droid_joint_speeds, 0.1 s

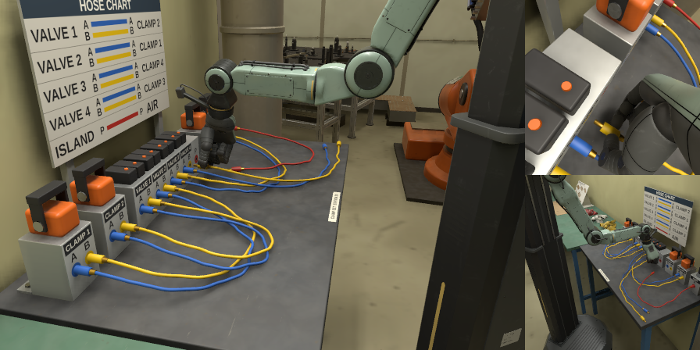R joints -52 18 74 -11 -82 88, 435 439 40, -26 37 -89, 79 -45 -42, 1, tips 23 41 128, 24 68 130, 8 54 75, -14 52 67. Torso joints 830. Base. Camera -587 653 462, 86 -32 -39, -35 -94 0

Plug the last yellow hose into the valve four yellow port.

[0.01, 0.06, -0.09, 0.00, 0.04, 0.00, 1.00, 0.000, 0.000, 0.000, 0.000, 0.000, 0.000, 0.000, 0.000, 0.000, 0.000, 0.000, 0.000, 0.000, 0.000, 0.000, 0.00]
